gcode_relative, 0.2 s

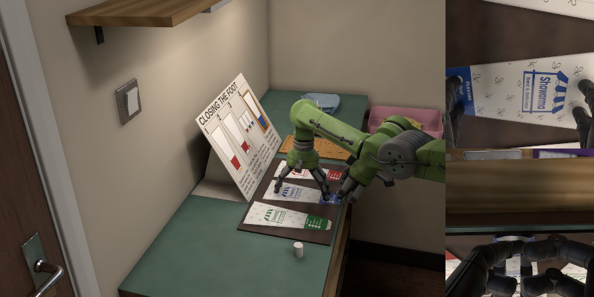R 450 -69 806, 50 0 -86, 0 100 0, 0, tips 1 0 147, 18 11 108, -18 11 108, -18 -11 109. L 567 -80 800, 1 0 -100, 100 -1 1, 126, tips 18 74 146, 18 -75 146, -18 -76 146, -18 74 147. Base. Camera 345 1086 1572, 33 -82 -46, -94 -34 -6

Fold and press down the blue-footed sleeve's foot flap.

T1 G91 G1 X0.8 Y0.1 Z-5.5
T1 M100 (thumb) -0.9 1.0 -0.8
